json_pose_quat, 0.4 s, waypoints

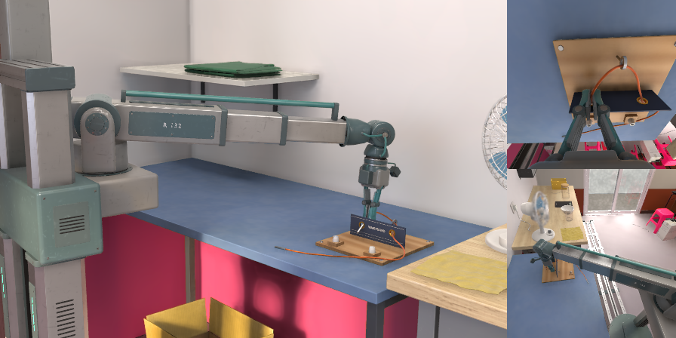R 701 -310 67, -12 -2 -99, 16 -99 0, 3. Base. Camera -646 -1676 622, 56 80 -22, 82 -57 0
{"arm": {"position": [0.701, -0.310, 0.067], "rotation": [0.004, 0.995, 0.078, -0.060], "gripper": 0.003}, "base": [0.000, 0.000, 0.000]}

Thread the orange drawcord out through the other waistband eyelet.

{"arm": {"position": [0.687, -0.312, 0.060], "rotation": [0.001, 0.997, 0.078, -0.003], "gripper": 0.000}, "base": [0.000, 0.000, -0.001]}
